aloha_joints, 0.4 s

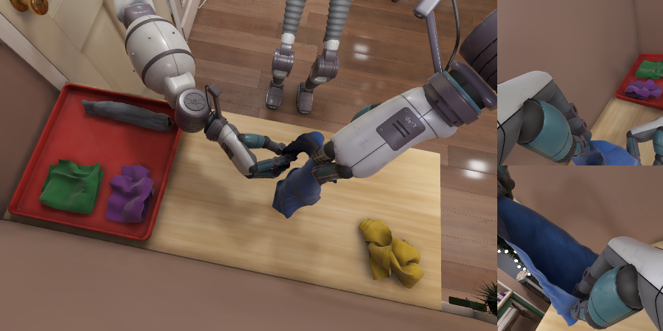R joints 80 55 -63 98 141 -26 5, 752 -95 143, -20 95 -23, 98 21 0, 0, tips 20 50 153, 31 64 155, 6 60 154. L joints 135 30 -93 88 97 -53 22, 823 -62 351, -5 -18 -98, -76 64 -8, 0, tips 20 -48 154, 30 -61 155, 10 -62 155. Torso joints 400. Base. Camera 980 -177 765, -29 -1 -96, -14 99 3
[2.353, 0.527, -1.618, 1.534, 1.701, -0.925, 0.391, 0.00, 0.020, -0.048, 0.154, 0.030, -0.061, 0.155, 0.010, -0.062, 0.155, 1.398, 0.957, -1.103, 1.711, 2.466, -0.458, 0.084, 0.00, 0.020, 0.050, 0.153, 0.031, 0.064, 0.155, 0.006, 0.060, 0.154, 0.400, 0.000, 0.000, 0.000]

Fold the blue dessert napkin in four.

[2.360, 0.531, -1.632, 1.557, 1.673, -0.921, 0.453, 0.00, 0.026, -0.087, 0.136, 0.028, -0.037, 0.142, 0.007, -0.048, 0.148, 1.555, 1.037, -1.240, 1.744, 2.330, -0.454, 0.209, 0.00, 0.026, 0.086, 0.136, 0.028, 0.038, 0.142, 0.007, 0.050, 0.148, 0.400, 0.000, 0.000, 0.000]
